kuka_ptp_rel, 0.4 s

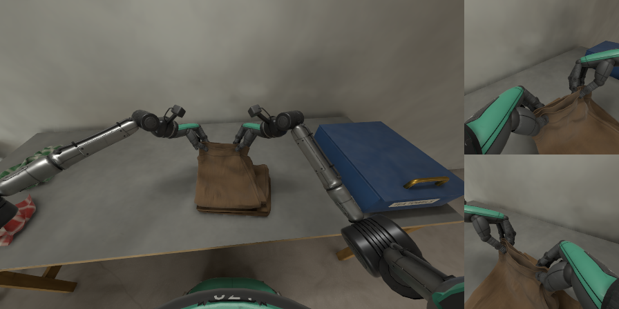R joints 36 18 -27 96 48 -73 29, 536 -17 183, -17 52 -84, 97 26 -4, 0, tips 14 40 123, 22 54 126, 6 55 127, -13 47 122, -28 49 109. L joints 61 51 -65 96 82 -47 33, 537 100 181, -18 -51 -84, -96 26 5, 0, tips 17 -42 123, 21 -57 127, 3 -55 125, -12 -47 119, -27 -49 110. Torso joints 318. Base. Head 0 42. Camera 107 0 577, 70 0 -71, 0 -100 0

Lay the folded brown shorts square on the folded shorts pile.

R: PTP_REL {A1 3.37, A2 -3.17, A3 -0.82, A4 -12.41, A5 1.49, A6 2.71, A7 -4.62}
L: PTP_REL {A1 1.05, A2 -6.66, A3 -2.03, A4 -12.69, A5 5.22, A6 -0.80, A7 -7.49}
